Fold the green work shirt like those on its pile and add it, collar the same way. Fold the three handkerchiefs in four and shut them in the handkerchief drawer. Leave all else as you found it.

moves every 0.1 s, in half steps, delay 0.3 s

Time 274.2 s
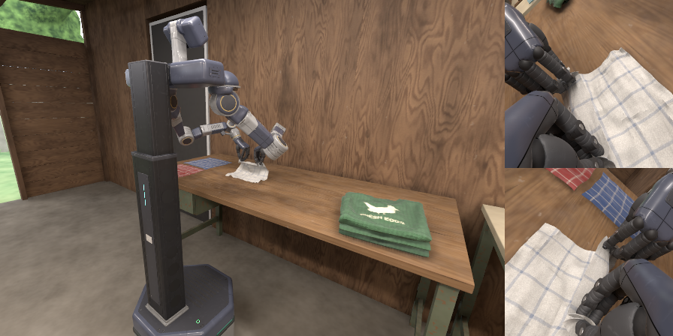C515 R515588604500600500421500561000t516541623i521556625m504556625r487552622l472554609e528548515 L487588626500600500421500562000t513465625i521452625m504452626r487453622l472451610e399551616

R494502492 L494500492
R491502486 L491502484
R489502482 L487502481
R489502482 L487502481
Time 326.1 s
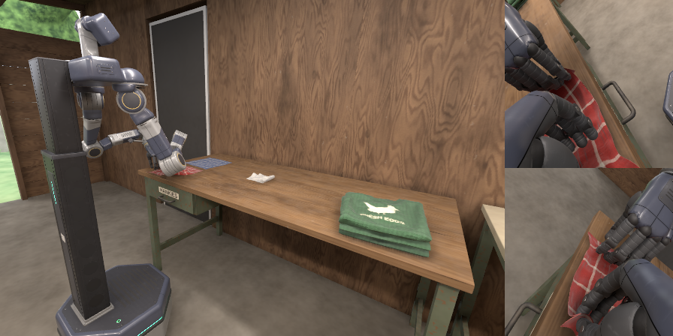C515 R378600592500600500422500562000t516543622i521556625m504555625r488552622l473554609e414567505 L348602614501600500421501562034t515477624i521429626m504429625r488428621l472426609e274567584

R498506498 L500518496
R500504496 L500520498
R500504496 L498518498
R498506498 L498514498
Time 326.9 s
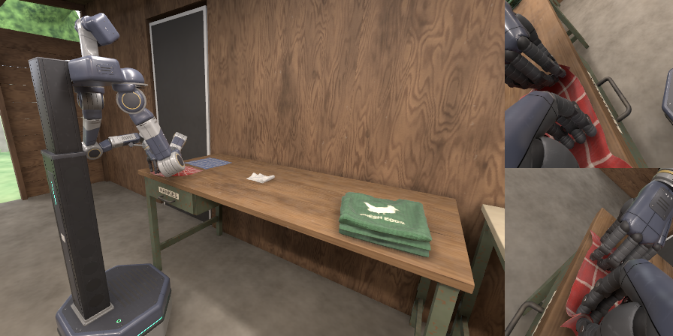C515 R377602592500600500422500562000t516543622i521556625m504555625r488552622l473554609e413568504 L348608614501600500421501562042t514482624i521425625m504425625r488425621l472422609e275568581

Lt501499500i499499500
Lt501498500i499501500m500501500r500501500l500502500
Ll500500499
L502506498t501495500i500502500r500506500l500506500
Lt501493500i500503500m500501500
L502506496
Lt500494500i500503500m500501500r500502500l500502500
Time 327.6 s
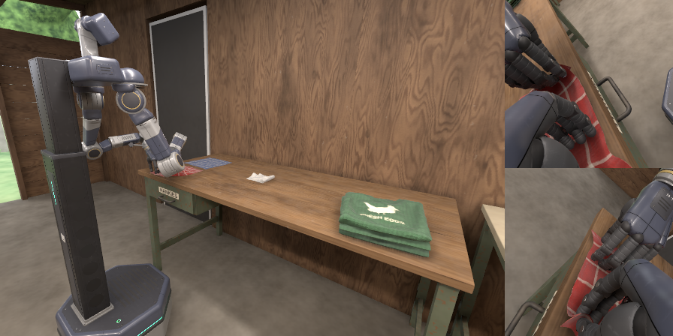C515 R378603592500600500422500562000t516543622i521556625m504555625r488552622l473554609e413568504 L348608614500600500421500562040t515481624i521427625m504426625r488428621l472426609e275568582

L502506496t500495499m500502500r500502500l500502500
L502506496t500495499i500503500m500502500r500502500l500503500
L502506496t500495499m500502499r500502500
Li500502500m500502500r500502500l500502500
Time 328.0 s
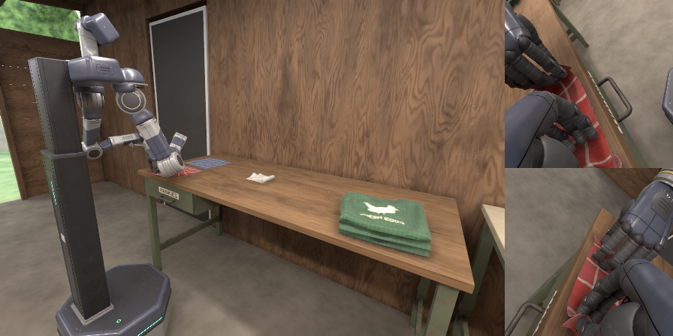C515 R378603592500600500422500562000t516543622i521556625m504555625r488552622l473554609e413568504 L348608613500600500421500562033t515476624i521429625m504428625r488432621l472429609e275568582

L500504496t500497500i500502500l500502500
L500504496r500502500
L502504496t500498500i500502500m500502500l500502500
Lt500497500r500502500
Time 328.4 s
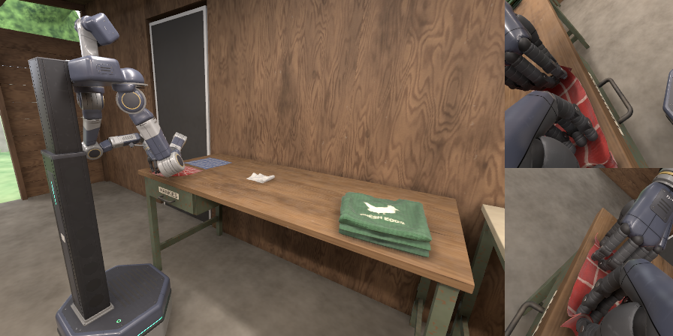C515 R378603592500600500422500562000t516543622i521556625m504555625r488552622l473554609e413568504 L349608613501600500421501562027t515472623i521432625m504430625r488434621l472432609e275568581

Li500502500m500502500
Lr500502500l500501500
Lt500497500i500502500m500502500l500502500
Li500502500r500502500
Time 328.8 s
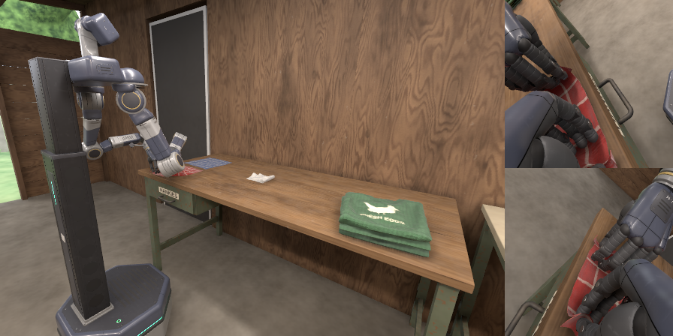C515 R378603592500600500422500562000t516543622i521556625m504555625r488552622l473554609e413568504 L349608613501600500421501562023t515470624i521434625m504432625r488436621l472434609e275568581

Li500502500m500502500l501502500
Lt500498500i500503500r500502500
Lt500497500m500502500l500502500
Lt500498500
Lt500499500r500502500l500502500
Lm500501500l500502500
hold
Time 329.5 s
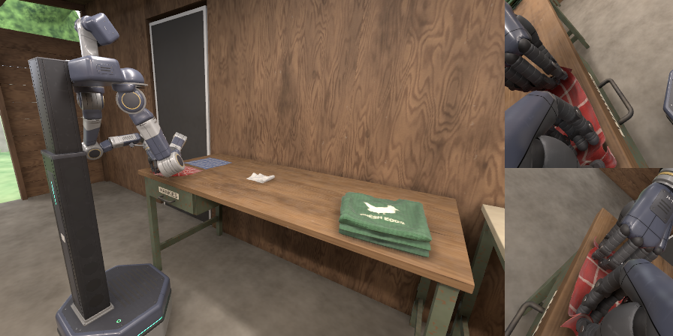C515 R378603592500600500422500562000t516543622i521556625m504555625r488552622l473554609e413568504 L349608613501600500421501562016t515467624i521437625m504436625r488440621l472438609e275568581

L500504496t500501500r500499500l500499500
Lm500502500r500496500l500496500
L502504496t500498500m499500500r500501500l501500500
L502504496t501493498i500503499m500501499r500502500l500502500
L502504496
L502504496t501494499m500501500
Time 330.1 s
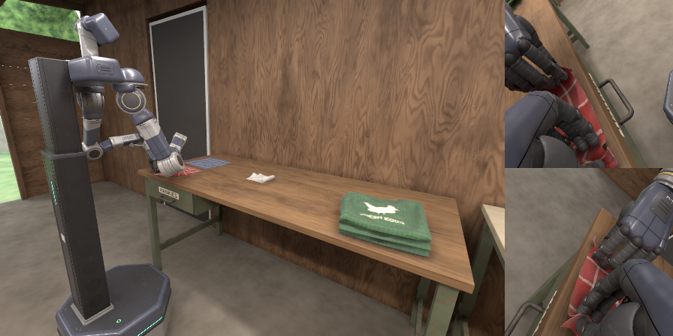C515 R378603592500600500422500562000t516543622i521556625m504555625r488552622l473554609e413568504 L349608612501600500421501562016t515468624i520438625m504437625r488439621l472437609e276569581

L500502496
L500502496t500499500
L502502496t500499500i500501501r500501500l500501500
Lm500500501
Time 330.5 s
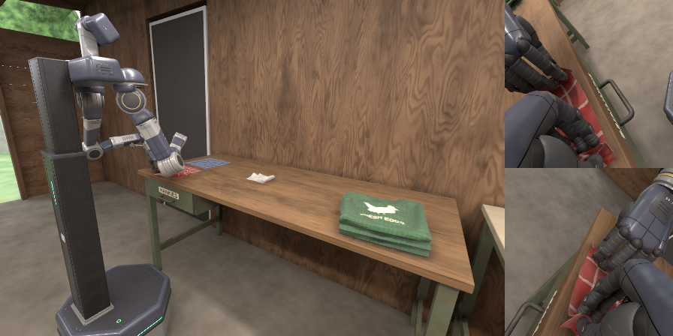C515 R378603592500600500422500562000t516543622i521556625m504555625r488552622l473554609e413568504 L350608612501600500421501562007t516461622i520441624m504438624r488441621l472439609e276569581

Lt500499500
Lt500498500i501500500m500501500r500502500l500501500
Lm500501500l500502500
Lt500498500i500501500
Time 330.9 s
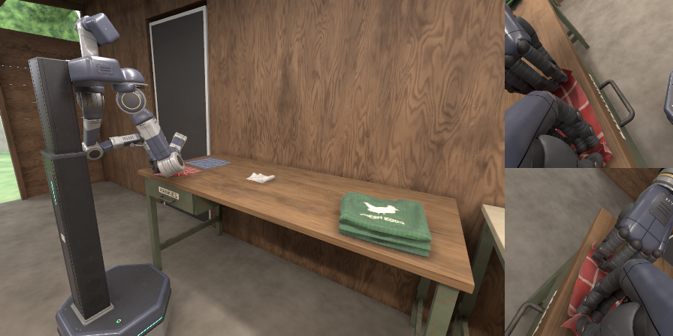C515 R378603592500600500422500562000t516543622i521556625m504555625r488552622l473554609e413568504 L351608612501600500421501562004t516460622i520443624m504439624r488442621l472440609e276569581

Lm500501500r500501500
Lt500498499m500501500
Li500501500r500501500l500501500
Lm500501500
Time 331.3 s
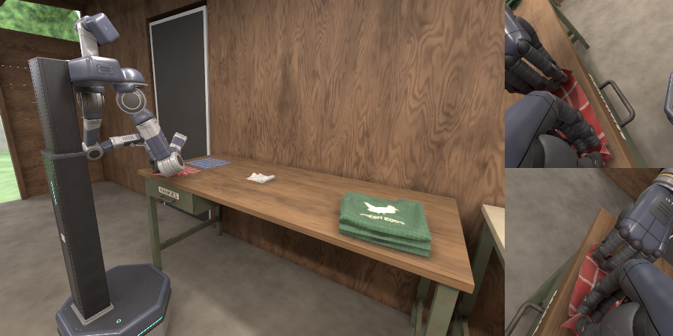C515 R378603592500600500422500562000t516543622i521556625m504555625r488552622l473554609e413568504 L351608611501600500421501562002t516459622i521444624m504442624r488445621l472443609e276569581

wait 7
R500496498 L498500498t500496499i500502500m500501500
R500492498 Lt500495499
R500490496 L500498498i500503499r500501500
R498490496 Lt500494498m500502500l500501500
R500490496 L498494498i500504499r500501500
R500490496 L498492498
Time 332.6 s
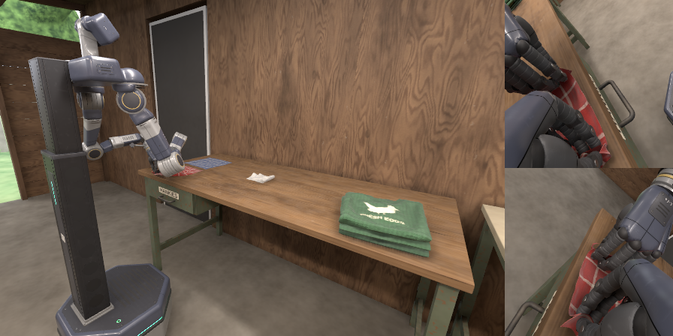C515 R378602591500600500422500562000t516543622i521556625m504555625r488552622l473554609e413568504 L351608611501600500421501562001t516459623i521444625m504442625r488445621l472443609e276569581

R500490496 L500488500t500494498r500501500l501501500
R500490498 L500486498m500502499
R500490498 L498482498
R500490496 L500478498
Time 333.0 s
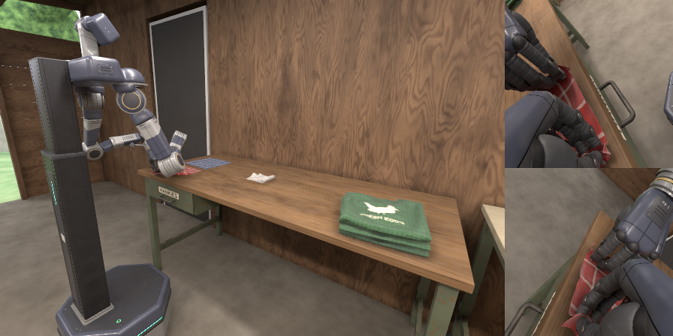C515 R378600591500600500422500562000t516543622i521556625m504555625r488552622l473554609e414567504 L351607611501600500421501562000t516458623i521443625m504443625r488446621l472444609e276569582

R500490496 L500474498
R500492496 L500470498
R500492496 L500468498
R500492496 L500470498
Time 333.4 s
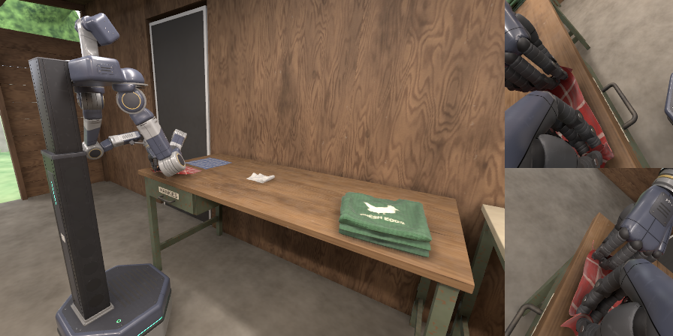C515 R378598591500600500422500562000t516543622i521556625m504555625r488552622l473554609e414567504 L351602612501600500421501562000t516458623i521443625m504443624r488447621l473445609e276568583

R500494498 L498480498
L498492498
hold
hold
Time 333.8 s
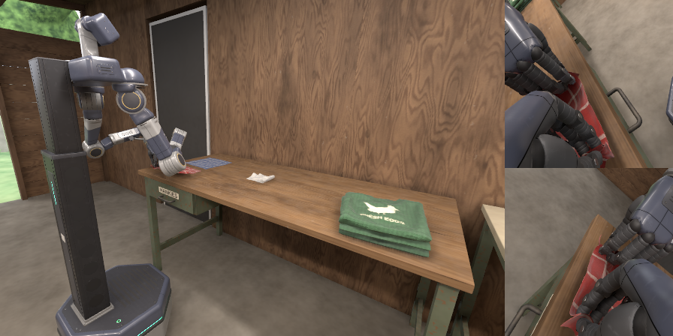C515 R378596590500600500422500562000t516543622i521556625m504555625r488552622l473554609e415567505 L351596612500600500421500562000t516458623i521443625m504443624r488447621l473445609e275567586

R500496498 L500496498
R502480500 L502482502e495490522
R504464502 L506466506
R506458504 L506458506
R506458506 L506456504
